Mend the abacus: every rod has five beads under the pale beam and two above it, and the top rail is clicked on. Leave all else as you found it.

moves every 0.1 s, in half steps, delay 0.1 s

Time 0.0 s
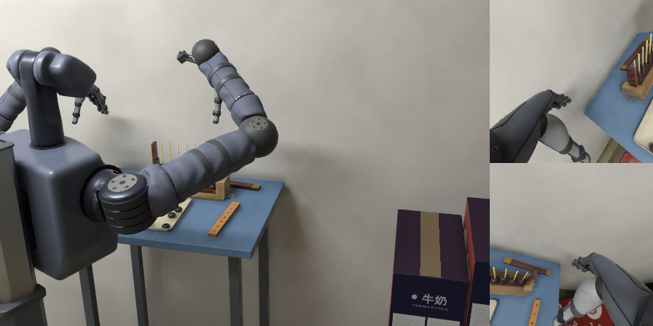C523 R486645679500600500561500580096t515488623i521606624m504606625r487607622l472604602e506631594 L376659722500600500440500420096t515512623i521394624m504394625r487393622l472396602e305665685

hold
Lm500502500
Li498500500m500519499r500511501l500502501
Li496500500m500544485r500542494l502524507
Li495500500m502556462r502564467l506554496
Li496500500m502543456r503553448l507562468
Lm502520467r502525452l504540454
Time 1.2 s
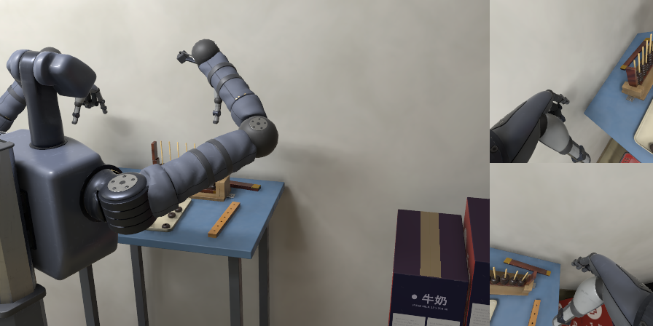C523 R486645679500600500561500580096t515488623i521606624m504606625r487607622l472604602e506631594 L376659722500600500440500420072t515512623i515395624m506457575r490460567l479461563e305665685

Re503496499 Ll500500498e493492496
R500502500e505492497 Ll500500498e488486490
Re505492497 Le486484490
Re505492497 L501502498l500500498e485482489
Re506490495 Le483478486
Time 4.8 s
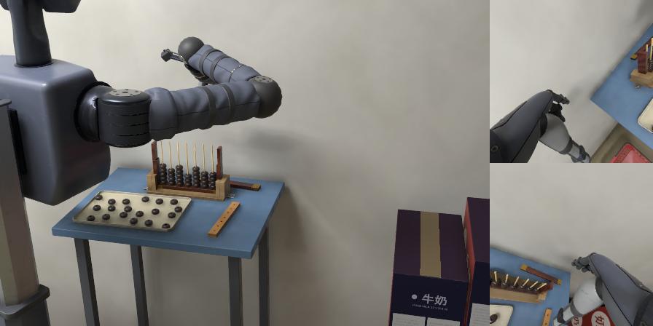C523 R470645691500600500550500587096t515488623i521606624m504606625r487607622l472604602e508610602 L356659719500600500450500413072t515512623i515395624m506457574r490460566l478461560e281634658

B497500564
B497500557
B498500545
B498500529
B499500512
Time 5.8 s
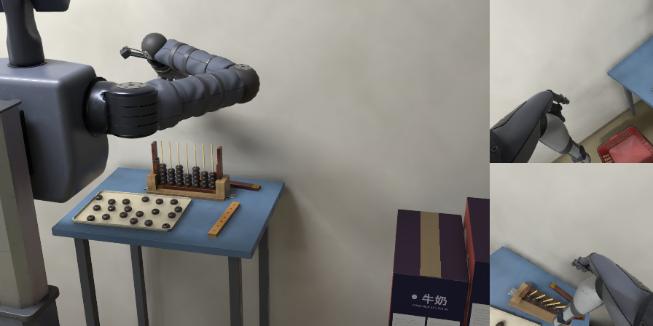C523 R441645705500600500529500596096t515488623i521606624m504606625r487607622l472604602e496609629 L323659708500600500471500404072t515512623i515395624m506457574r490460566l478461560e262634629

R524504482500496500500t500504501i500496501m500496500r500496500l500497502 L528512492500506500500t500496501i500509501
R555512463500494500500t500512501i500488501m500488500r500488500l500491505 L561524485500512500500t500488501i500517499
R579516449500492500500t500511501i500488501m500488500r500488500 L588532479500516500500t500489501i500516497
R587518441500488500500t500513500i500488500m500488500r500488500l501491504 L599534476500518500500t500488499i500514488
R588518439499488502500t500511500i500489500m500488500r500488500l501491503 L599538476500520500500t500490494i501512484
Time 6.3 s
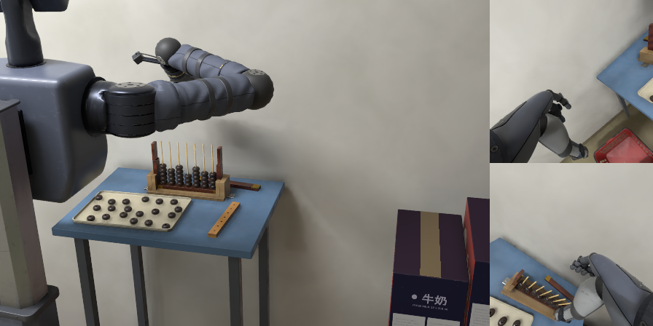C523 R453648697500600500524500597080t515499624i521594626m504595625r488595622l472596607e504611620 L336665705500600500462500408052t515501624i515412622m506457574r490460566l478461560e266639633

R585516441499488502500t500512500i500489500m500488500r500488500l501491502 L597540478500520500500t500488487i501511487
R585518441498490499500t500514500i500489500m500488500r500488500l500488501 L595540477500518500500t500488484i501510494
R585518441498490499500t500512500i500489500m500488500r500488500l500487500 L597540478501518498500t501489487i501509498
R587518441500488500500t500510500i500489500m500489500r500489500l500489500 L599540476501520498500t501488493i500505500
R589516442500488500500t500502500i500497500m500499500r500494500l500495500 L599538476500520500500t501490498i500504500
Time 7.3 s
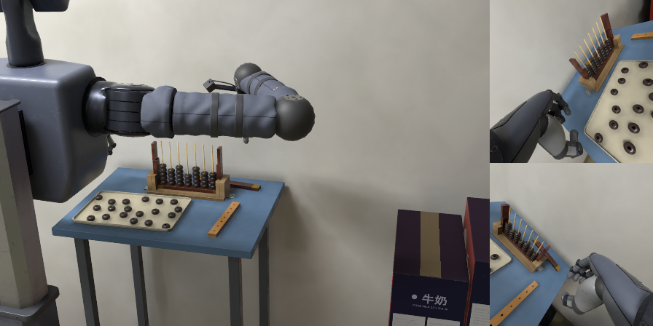C523 R501658665500600500503500600026t516528623i521568625m504571625r488572622l473574609e524610566 L390687692500600500431500427019t517478607i517433608m506457575r490460566l478461559e301664647

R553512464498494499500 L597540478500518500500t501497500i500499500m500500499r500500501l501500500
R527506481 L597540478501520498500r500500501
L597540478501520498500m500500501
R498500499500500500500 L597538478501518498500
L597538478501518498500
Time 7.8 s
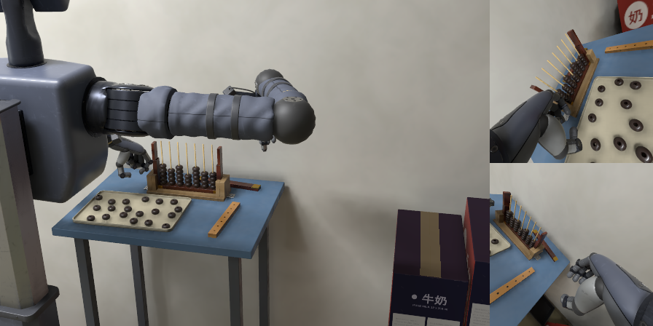C523 R510659658500600500499500600033t515523624i521571626m504571625r488572622l473574609e523608555 L417697686500600500419500441015t518474606i517432608m506457574r490460566l479461559e321670649

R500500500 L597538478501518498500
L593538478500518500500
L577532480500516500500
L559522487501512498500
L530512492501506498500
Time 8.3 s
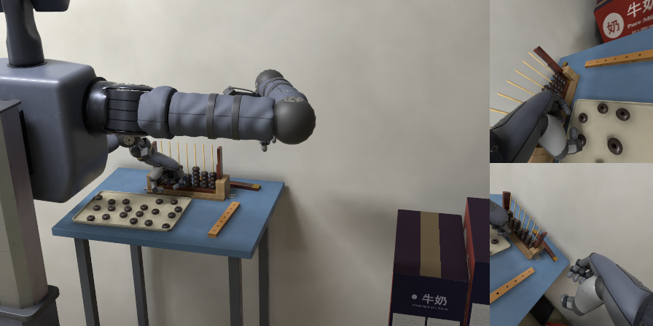C523 R510660658500600500499500600033t515523624i521571626m504571625r488572622l473574609e523608555 L440707681499600500411499454015t518474606i517432608m506457574r490460566l479461559e341671649

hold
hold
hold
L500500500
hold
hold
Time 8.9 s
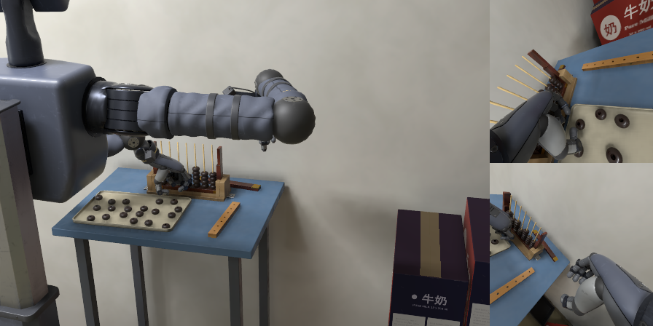C523 R510660658500600500499500600033t515523624i521571626m504571625r488572622l473574609e523608555 L443708680500600500410500456015t518474606i517432608m506457574r490460566l479461559e344671649

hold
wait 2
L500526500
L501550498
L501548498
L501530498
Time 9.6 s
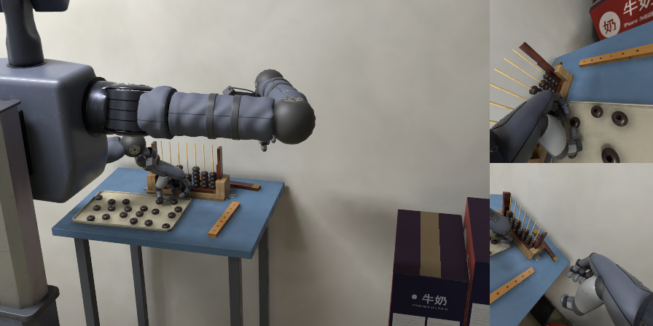C523 R510660658500600500499500600033t515523624i521571626m504571625r488572622l473574609e523608555 L443715680500600500410500456015t518474606i517432608m506457574r490460566l479461559e344672648

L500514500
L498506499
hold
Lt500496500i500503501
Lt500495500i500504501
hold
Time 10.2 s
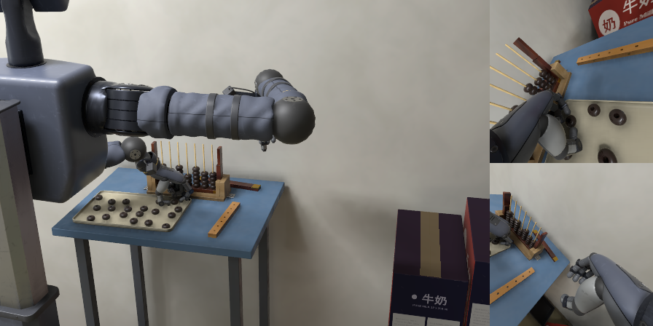C523 R510659658500600500499500600033t515523624i521571626m504571625r488572622l473574609e523608555 L443717680501600500410501456015t517474606i517432607m506457574r490460566l479461559e345672646

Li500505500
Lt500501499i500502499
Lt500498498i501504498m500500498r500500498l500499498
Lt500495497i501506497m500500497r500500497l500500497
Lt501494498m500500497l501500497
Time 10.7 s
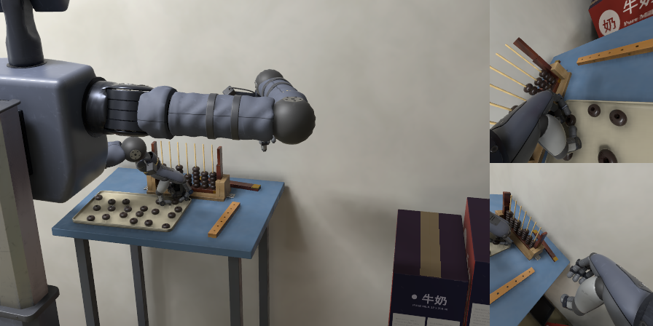C523 R510660658500600500499500600033t515523624i521571626m504571625r488572622l473574609e523608555 L443717680501600500410501456010t517471605i518435607m506457573r490460565l479461558e345673646

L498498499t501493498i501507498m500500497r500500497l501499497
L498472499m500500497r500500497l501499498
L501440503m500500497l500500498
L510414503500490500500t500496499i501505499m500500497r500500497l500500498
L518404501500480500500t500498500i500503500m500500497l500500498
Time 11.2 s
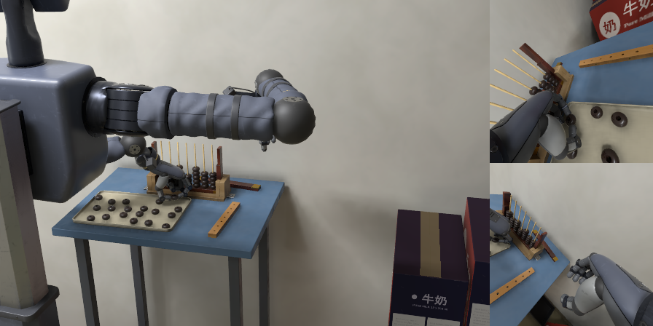C523 R510660658500600500499500600033t515523624i521571626m504571625r488572622l473574609e523608555 L443711680500600500410500456009t518470606i518436607m506457569r490460561l479460555e345671648

L523400501500472500500m500500497r500499497l500499498
L526400504499466502500m500499498e551472518
L526402504499464502500t500497499i501505498l500499499e551452539
L529404507500464500500t500496498m500499498r500499499l500499499e548430555
L542416521500464500500i501505497e554412556
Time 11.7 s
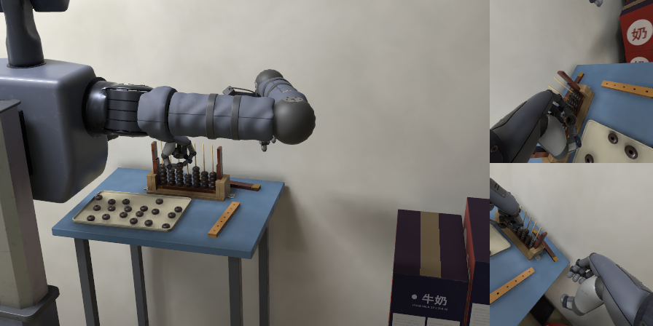C523 R510660658500600500499500600033t515523624i521571626m504571625r488572622l473574609e523608555 L449685681500600500425500434010t518470606i517436608m506456565r490459558l478459552e356664653

L556434534499466502500t500495498i501506497r500499499e566400550
L569462548499466502500t500494498m500499499r500499499e572402533
L575488557500466500500l500500499e575408515
L564502551501470498500t500493497i501507497r500499499e567424500
L546506539501478498500e554446489
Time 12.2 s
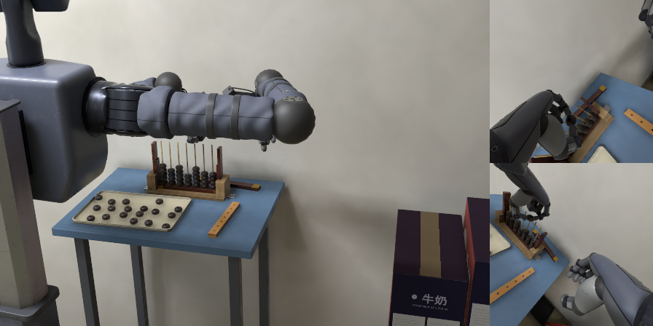C523 R510660658500600500499500600033t515523624i521571626m504571625r488572622l473574609e523608555 L465670691499600500450499413010t518470606i518436607m506455563r490458557l478458551e374639664

L523504522501488498500t501492497i502508497e532472491
L506502506i501508497
hold
hold
hold
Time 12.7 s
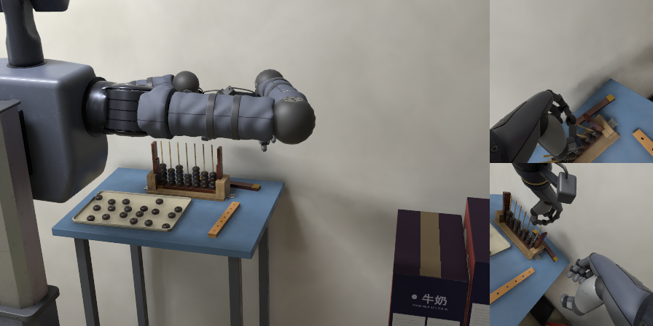C523 R510660658500600500499500600033t515523624i521571626m504571625r488572622l473574609e523608555 L471671696500600500460500408010t518470606i518436608m506455563r490457556l478459551e381632662

hold
hold
hold
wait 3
L496514501e496498505
L494528500501500503500e494496506
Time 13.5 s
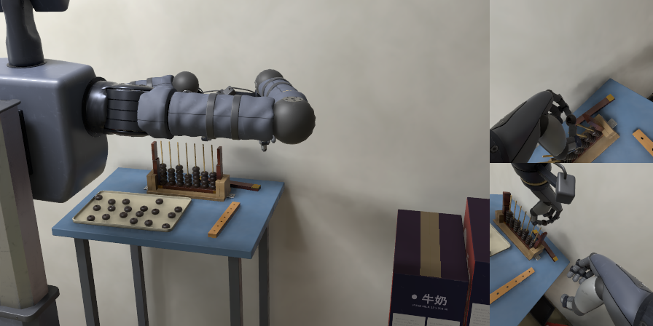C523 R510660658500600500499500600033t515523624i521571626m504571625r488572622l473574609e523608555 L471671696500600500460500408010t518470606i518436608m506455563r490457556l478459551e381632662

L496532501e494496505
L497528501500500500500t500494498i501506497e497498503
L497524501t500498499i500502499e495500503
L498522499t500501500i500499500e497500501
L500514500t500503500i500498500e499496502
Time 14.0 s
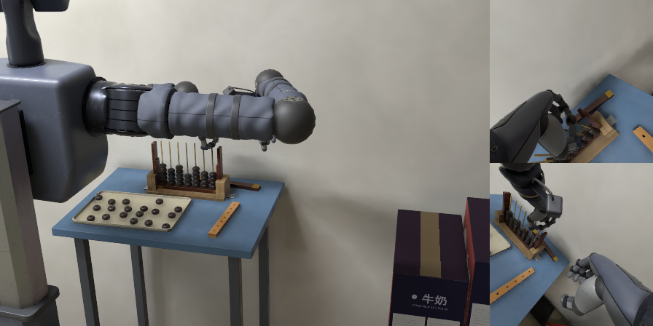C523 R510660658500600500499500600033t515523624i521571626m504571625r488572622l473574609e523608555 L470679696500600500460500408010t518470606i518436608m506455563r490457556l478459551e380631664

L499500502t500504501i500497500e501488504
L500468500e498466514
L494442492t500502500e490444524
L469452465m500501504r500500503l500501503e466456536
L443484441m500502507r500501504e445488537
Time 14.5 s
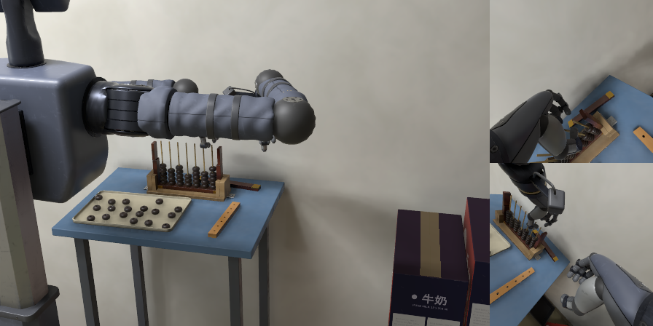C523 R510660659500600500499500600033t515523624i521571626m504571625r488572622l473574609e523608555 L470674696500600501460500408016t518474607i517432608m506455563r490457556l478458551e379624667

L429520432t499500500m500502507r500502507l501502506e436518531
L426544435m500501507l501501503e440538519
L429566445m500500505r499500504e443556508
L435576453r500500502l500500502
L436580455r500500502
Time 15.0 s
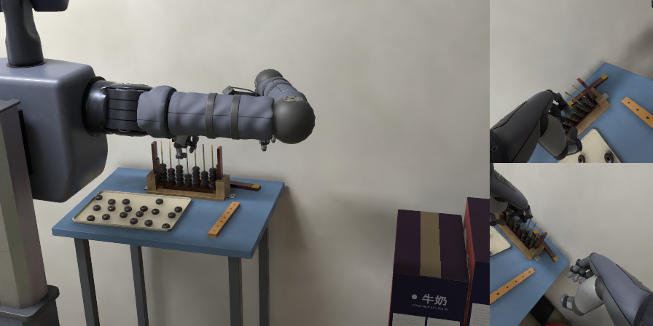C523 R510659658500600500499500600033t515523624i521571626m504571625r488572622l473574609e523608555 L453680680500600501460501408015t517474606i517432608m506457572r490459563l479460556e363629673

L436578455
L434578455m500500501r500500502l500500502
L436576457r500501501e454540492
L449564463l501500501e463530493
L462548474l501500501e473524492
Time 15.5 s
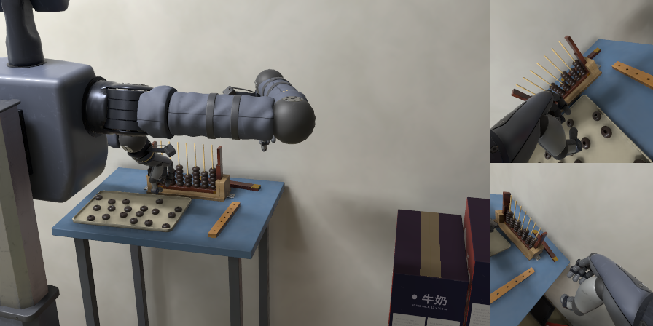C523 R510660658500600500499500600033t515523624i521571626m504571625r488572622l473574609e523608555 L434703667500600500460500408015t517474607i517432608m506457574r490460566l478461559e348644671

L479526485
hold
L500500500
hold
L500504500
L500526500
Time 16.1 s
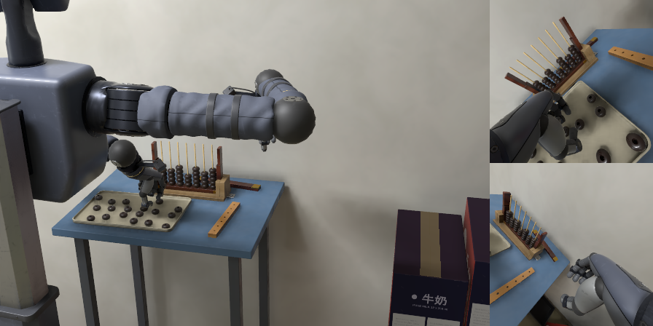C523 R510660658500600500499500600033t515523624i521571626m504571625r488572622l473574609e523608555 L430708664500600500460500408015t517474607i517432608m506457574r490460566l479461560e346646671

L498548499
L498546499
L500530500
L501514498
hold
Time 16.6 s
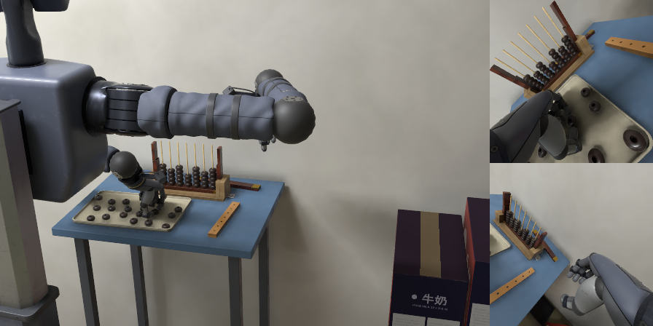C523 R510660658500600500499500600033t515523624i521571626m504571625r488572622l473574609e523608555 L430717664500600500460500408015t517474607i518432607m506457574r490460566l479461560e346650668

L500504500t500496500i500503501
Lt500495500i500504501
Li500504501
Li500505500
Lt500501499i500501499
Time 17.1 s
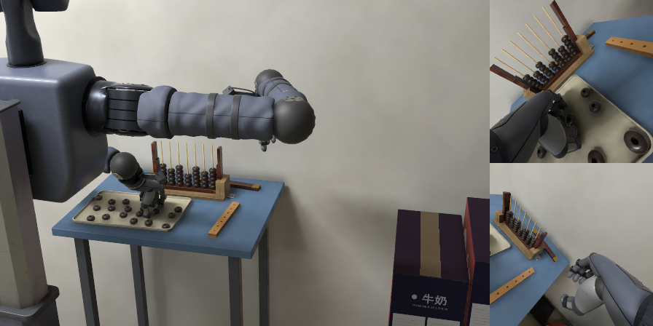C523 R510660658500600500499500600033t515523624i521571626m504571625r488572622l473574609e523608555 L431717665500600501460501408010t517471606i517435607m506457574r490460566l479461560e346650668

Lt501498498i501504498m500500498r500499498l500500498
Lt501495497i501506497m500500497r500500497
Lt501494498m500500497l501500497
L499498497t501493498i501507498m500500497r500500497
L501472498m500500497r500500497l501500498e503482511
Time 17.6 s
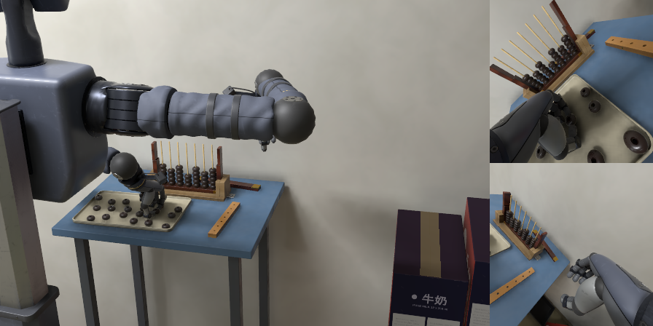C523 R510660658500600500499500600033t515523624i521571626m504571625r488572622l473574609e523608555 L431717665500600500460500408009t517470605i518436606m506457572r490460564l479461558e346651668

L506442506t501495499i501506499m500500497r500500497l500500498e506468521
L525424522t500497499i500503499m500500497r500500497l500500498e516460522
L541420536t500498500m500500497r500500497l500500498e528458517
L551420545i501503499m500500497r500499498l500499498e535456515
L554424548t500498499m500499498e538456512
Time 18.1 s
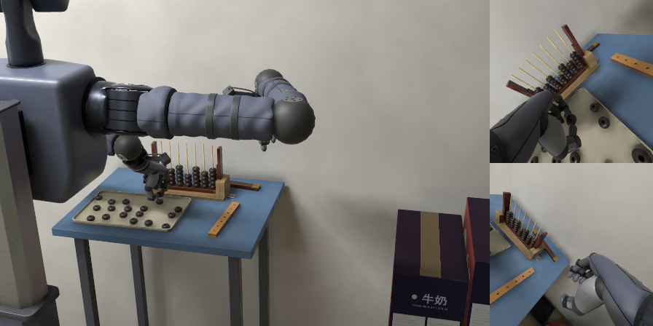C523 R510659658500600500499500600033t515523624i521571626m504571625r488572622l473574609e523608555 L435702668500600500460500408009t518470606i518436607m506457567r491460560l479460554e349643672

L554424548r499498499e539454510
L554424548
L554426550
L554428550
L556438557
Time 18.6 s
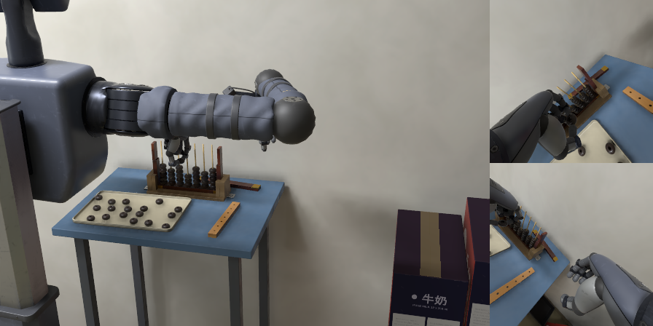C523 R510659658500600500499500600033t515523624i521571626m504571625r488572622l473574609e523608555 L450682682499600500460500408010t518470606i518436607m506456565r490458558l479459553e360631674

L558452562
L551472558e548470486
L538488547t500497498i500505498m500500499r500499499l500499499
L517498526t500496498
L504500508t500495498i501506498m500499498r500499498l500499498
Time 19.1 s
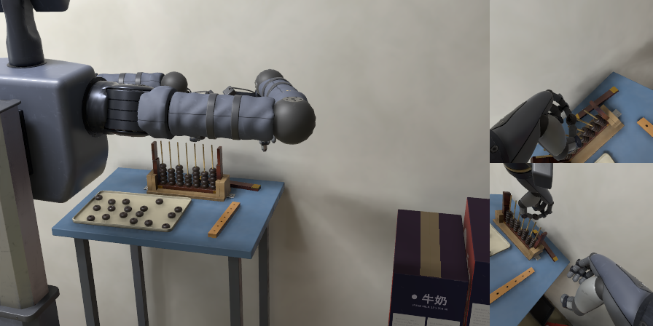C523 R510660658500600500499500600033t515523624i521571626m504571625r488572622l473574609e523608555 L464671697499600500460499408010t518470606i518436607m506456565r490458558l478459553e373622671

Lt500496499i501505498
L498500499t500498500i501503499
L498502499t500498499i500503499m500500501r500500501l501500501
L497514501m500501501
L495528503
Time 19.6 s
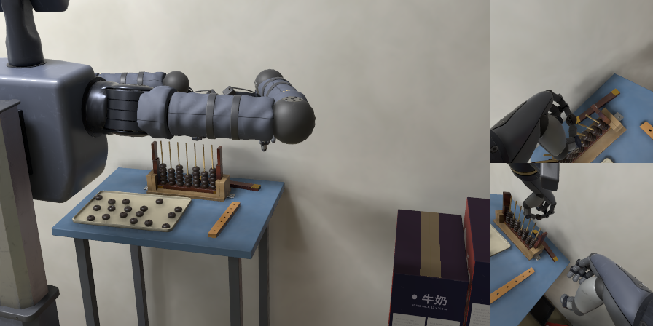C523 R510660658500600500499500600033t515523624i521571626m504571625r488572622l473574609e523608555 L464671698500600500460500408010t518470606i518436608m506455563r490457556l478458551e373622671

L494532505
L497528501t500499499i501503499
L500524500t500499500i500501500
L500522500t500501500i500499500
L498516499t500502500i500498500
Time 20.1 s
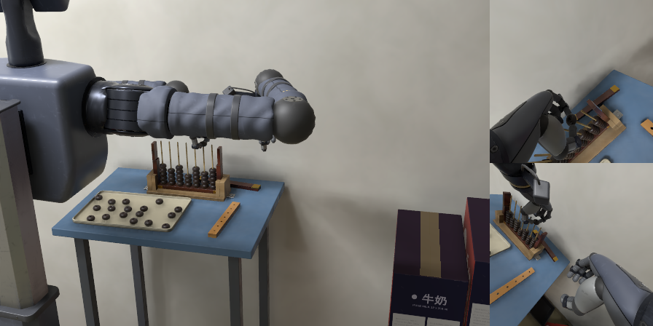C523 R510660658500600500499500600033t515523624i521571626m504571625r488572622l473574609e523608555 L464678698500600500460500408010t518470606i518436608m506456564r490458557l479458552e373626670

L498502499t500504501i500497500
L498474499
L495450496t499502500m500500501r500501501l500501501
L473452479500510500500m500501505r500500503l500502503e461476526
L448472459500520500500m500501507r500500504l500501503
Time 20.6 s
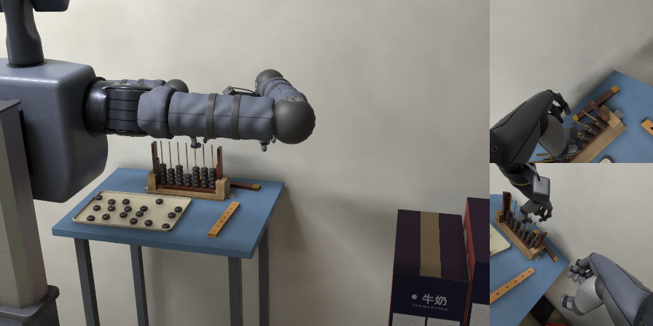C523 R510660658500600500499500600033t515523624i521571626m504571625r488572622l473574609e523608555 L463674697500600500459500409016t517474607i518432608m506456565r490458558l479459553e369624672

L431506452500526500500m500501507r500500504l501502503
L429534453498530499500m500500505r500500503l501502503
L436560463497532501500l501501503
L446576473497532501500r500500502l500500502e431532506
L452584479500530500500m500500501e435532501
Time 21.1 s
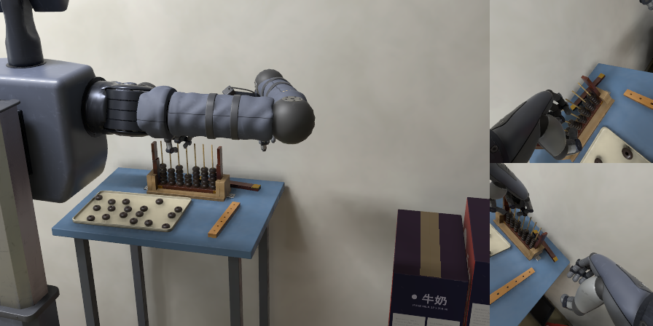C523 R510659658500600500499500600033t515523624i521571626m504571625r488572622l473574609e523608555 L447679687500600501439500421015t517474606i518432608m506457573r490458563l479462557e352629677

L455584482500530500500l500500501e440534496
L455584484498532499500r500501501l500500501e444532493
L456580486498530499500e448528492
L462568488500524500500r500501501e461522492
L474550490500518500500r500501501e473514494
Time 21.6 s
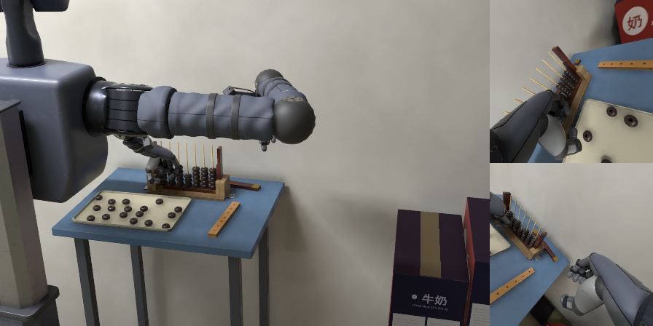C523 R510659658500600500499500600033t515523624i521571626m504571625r488572622l473574609e523608555 L435701682500600500419500441015t517474606i518432608m506457574r490459565l479461559e336637676

L487524496
L496508499
L500500500500500500500
hold
L500504500
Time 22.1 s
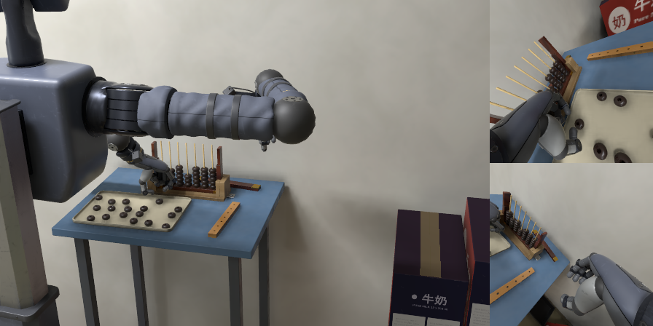C523 R510660658500600500499500600033t515523624i521571626m504571625r488572622l473574609e523608555 L431708681500600500415500448015t517474606i518432608m506457574r490460566l479461559e332639675

L500526500
L500546500
L500546500
L500532500
hold
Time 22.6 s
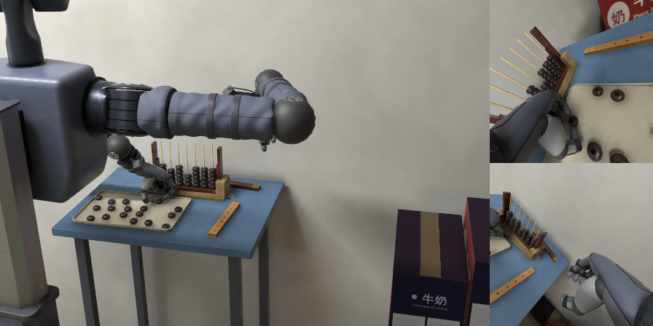C523 R510660658500600500499500600033t515523624i521571626m504571625r488572622l473574609e523608555 L431715681500600500415500448015t517474606i518432608m506457574r490460566l479461559e333643673

L498506499
Lt501496500i500504501
Lt501495500
hold
Lt500498500
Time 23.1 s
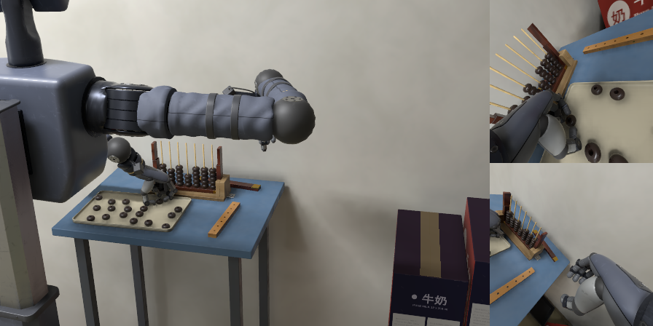C523 R510659658500600500499500600033t515523624i521571626m504571625r488572622l473574609e523608555 L432717681500600500415500448011t517472606i518435607m506457574r490460566l479461559e333644673

Lt500500499i500502499
Lt500497498i501505498m500500497r500500497l501499498
L498500499t500494497i501507497
L498470499m500500497r500500497l501499497
L502434501t501493498i501507498m500500497r500500497e494462519
L510408507500488500500i501507498m500500497r500500497l500500498e506454523
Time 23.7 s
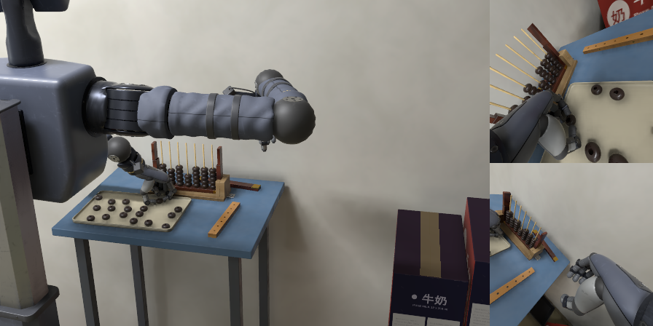C523 R510660658500600500499500600033t515523624i521571626m504571625r488572622l473574609e523608555 L431715681500600500415500448009t517470605i518437607m506457571r490460563l479460557e333643673

L519400512500476500500m500500497r500500497l500500498e519458519
L525396514500468500500m500500497r500500497l500500498e529462515
L526396516500464500500e536460513
L531400522499464502500i501508497m500500497r500499497l500499498
L535406530499464502500
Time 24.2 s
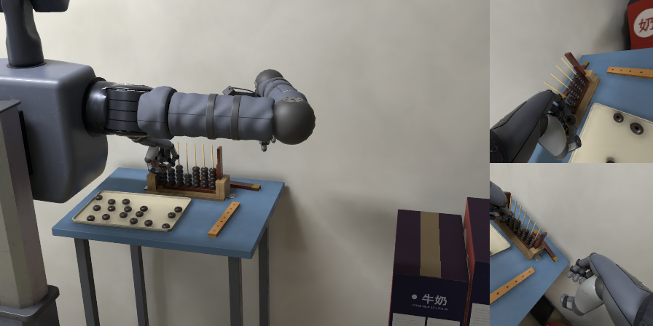C523 R510660658500600500499500600033t515523624i521571626m504571625r488572622l473574609e523608555 L436688684501600500428501430008t518470606i518437607m506457567r490460559l479460554e338632678

L544426547500462500500
L554448563500464500500m500499498r499499499l500499498
L552474562500470500500
L541492550500476500500e556484488
L520502529502486501500m500499499r500498499
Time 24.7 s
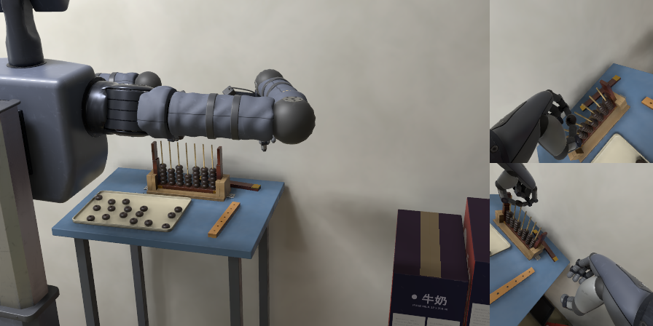C523 R510660658500600500499500600033t515523624i521571626m504571625r488572622l473574609e523608555 L449671697500600499454499411009t518470606i518437608m506456563r490458557l478458551e356624677

hold
hold
L498500499
L500504500
L499516502
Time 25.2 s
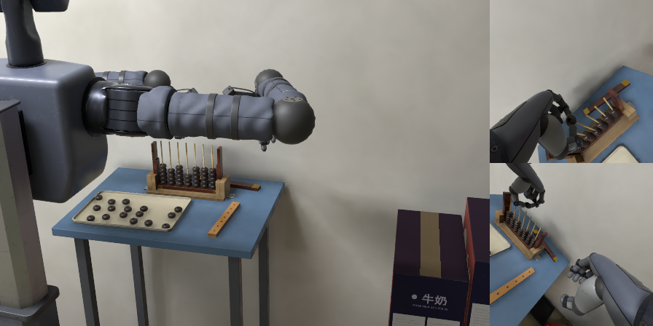C523 R510659658500600500499500600033t515523624i521571626m504571625r488572622l473574609e523608555 L451671701500600500460500408009t518470606i518437608m506455563r490457556l478458551e360623677

L497528503
L497530503
L497528501t500495498i501506497
L498526499t500498499i500502499
L501522498t500501500i500499500
